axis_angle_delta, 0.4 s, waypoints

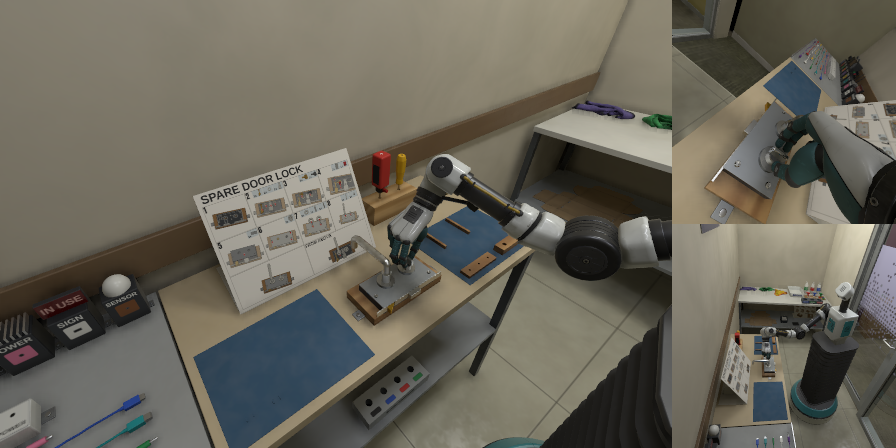R 606 -66 883, 2 4 -100, 17 99 4, 21, tips 15 28 124, 24 63 125, 7 64 125, -10 40 61, -22 40 55. Base. Camera 354 494 1452, 52 -60 -61, -77 -64 -3

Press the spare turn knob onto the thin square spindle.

position: -0.1 -0.2 1.3; gripper: 1.9; thumb: 0.0 0.2 0.0; index: 0.0 0.0 0.0; middle: 0.0 0.0 0.0; ring: 0.0 0.0 0.3; little: 0.0 -0.1 0.4
base: 0.0 0.0 0.0
